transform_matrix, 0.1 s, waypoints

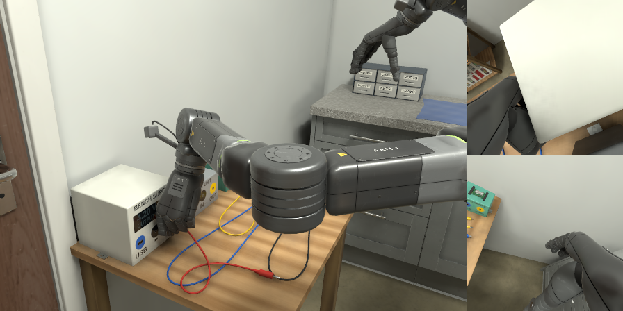R 431 -56 304, 0 0 -100, 100 0 0, 96, tips 15 -12 123, 21 106 124, 4 106 125, -13 107 122, -28 104 102. L 522 479 32, 23 -27 -94, 37 -87 34, 0, tips 13 -38 105, 19 -56 108, 6 -45 62, -10 -43 56, -22 -42 51. Base. Camera -90 867 501, 69 -61 -39, -66 -75 1
right matrix: 0.000 1.000 -0.001 0.431 1.000 0.000 -0.003 -0.056 -0.003 -0.001 -1.000 0.304; gripper: 0.096; thumb: 0.015 -0.012 0.123; index: 0.021 0.106 0.124; middle: 0.004 0.106 0.125; ring: -0.013 0.107 0.122; little: -0.028 0.104 0.102
left matrix: 0.902 0.367 0.228 0.522 0.421 -0.866 -0.270 0.479 0.098 0.340 -0.935 0.032; gripper: 0.000; thumb: 0.013 -0.038 0.105; index: 0.019 -0.056 0.108; middle: 0.006 -0.045 0.062; ring: -0.010 -0.043 0.056; little: -0.022 -0.042 0.051
base: 0.000 0.000 0.000

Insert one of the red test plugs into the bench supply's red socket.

right matrix: 0.000 1.000 -0.002 0.432 1.000 0.000 -0.001 -0.057 -0.001 -0.002 -1.000 0.304
left matrix: 0.901 0.363 0.236 0.534 0.420 -0.866 -0.270 0.481 0.106 0.342 -0.934 0.033; thumb: 0.022 -0.062 0.086; index: 0.025 -0.030 0.086; ring: -0.010 -0.043 0.055; little: -0.021 -0.041 0.052
base: 0.000 0.000 -0.001
